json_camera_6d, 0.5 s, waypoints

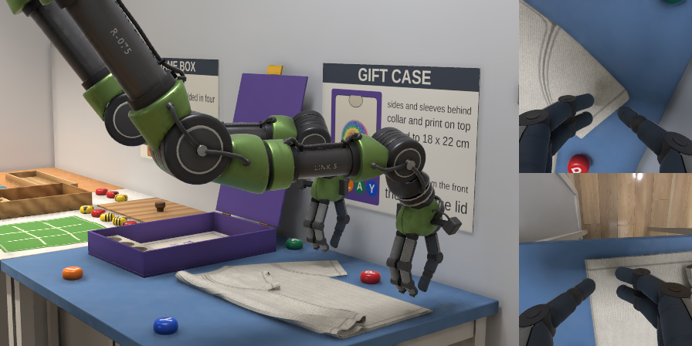R 265 188 1394, -3 99 13, -77 6 -64, 22, tips 0 -20 146, 12 19 147, -12 19 147. L 140 140 1686, -3 99 14, 68 -8 73, 27, tips 0 22 145, 12 -21 146, -12 -21 147. Base. Camera 454, 0 -99 -16
{"right": {"position": [0.265, 0.188, 1.394], "rotation": [0.642, 0.124, -0.757, -0.766, 0.059, -0.640], "gripper": 0.022, "thumb": [0.000, -0.020, 0.146], "index": [0.012, 0.019, 0.147], "middle": [-0.012, 0.019, 0.147]}, "left": {"position": [0.140, 0.140, 1.686], "rotation": [-0.732, -0.116, 0.671, 0.681, -0.079, 0.728], "gripper": 0.027, "thumb": [0.000, 0.022, 0.145], "index": [0.012, -0.021, 0.146], "middle": [-0.012, -0.021, 0.147]}, "base": [0.000, 0.000, 0.000]}

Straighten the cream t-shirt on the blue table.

{"right": {"position": [0.266, 0.222, 1.402], "rotation": [0.642, 0.123, -0.757, -0.766, 0.047, -0.642], "gripper": 0.023, "thumb": [0.000, -0.020, 0.146], "index": [0.012, 0.019, 0.147], "middle": [-0.012, 0.020, 0.147]}, "left": {"position": [0.142, 0.174, 1.693], "rotation": [-0.733, -0.121, 0.670, 0.680, -0.074, 0.730], "gripper": 0.027, "thumb": [0.000, 0.023, 0.146], "index": [0.012, -0.021, 0.147], "middle": [-0.012, -0.021, 0.147]}, "base": [0.000, 0.000, 0.000]}
